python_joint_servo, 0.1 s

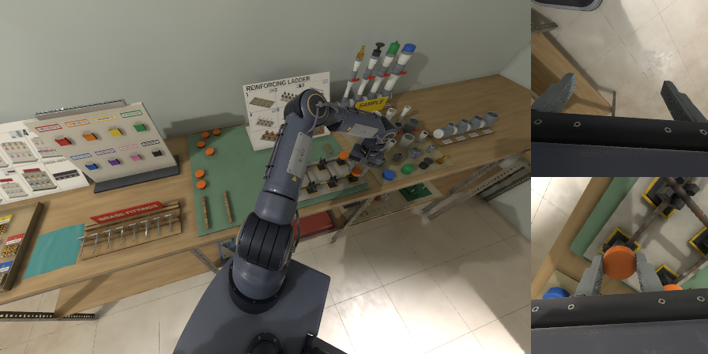R joints 84 48 -57 71 55 67 -47, -143 -691 77, 0 0 -100, 100 -9 0, 40. L joints 14 -5 -4 113 -21 66 -11, 315 363 264, 0 0 -100, 0 100 0, 110. Torso joints 522. Base. Head -66 54. Camera 0 -68 746, 24 -53 -81, -91 -41 0
right.servo_j([1.471, 0.836, -0.994, 1.241, 0.960, 1.177, -0.822])
right.gripper.move(0.040)
left.servo_j([0.251, -0.080, -0.070, 1.975, -0.369, 1.158, -0.187])
left.gripper.move(0.110)
torso.move(0.522)
base.move(0.000, 0.000, 0.000)
head.move(-1.148, 0.950)

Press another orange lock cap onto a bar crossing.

right.servo_j([1.466, 0.856, -1.012, 1.241, 0.987, 1.179, -0.833])
right.gripper.move(0.001)
left.servo_j([0.250, -0.082, -0.069, 1.971, -0.368, 1.165, -0.187])
torso.move(0.520)
base.move(0.000, 0.000, 0.001)
